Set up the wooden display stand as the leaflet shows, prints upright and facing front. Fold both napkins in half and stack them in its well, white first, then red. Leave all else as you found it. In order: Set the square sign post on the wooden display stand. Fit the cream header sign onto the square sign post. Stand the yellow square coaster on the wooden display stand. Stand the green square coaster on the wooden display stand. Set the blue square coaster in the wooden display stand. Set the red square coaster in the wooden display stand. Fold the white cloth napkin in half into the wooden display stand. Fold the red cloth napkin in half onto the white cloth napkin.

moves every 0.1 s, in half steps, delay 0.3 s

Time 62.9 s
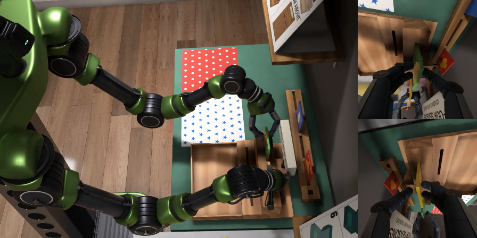C554 R547815409518588543402516507017t500482645i512516647m488516647e445813382 L547816455517589457599484506016t500517646i512485646m488484647e446814484

R387484503497504497500 L387484497
R374494501497504497500 L376494497
R390496500 L390496497501500499500
R414500502499502499500 L415500498501500499500
R441502501 L441502499
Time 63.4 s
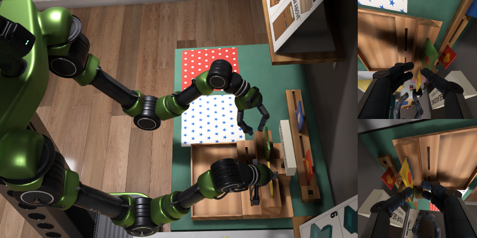C554 R531808409520588542402518509017t500482645i512516647m488516647e438819383 L532809455519589458598482507016t500517646i512485646m488484647e439819484

R460502502 L460502499
R473500501 L473500501500500500500
R480500500 L482498501
L489498500
hold
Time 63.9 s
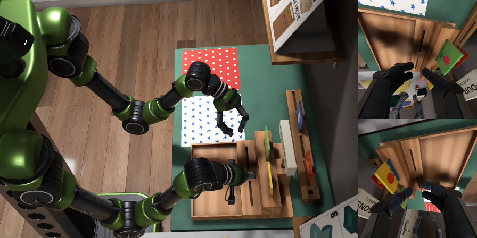C554 R519809409521589541402519510017t500482645i512516647m488516647e429824383 L519809455520589458598481507016t500517646i512485646m488484647e430824484

hold
R497498500 L497498500
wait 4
B506507499
B516518498
B527529497
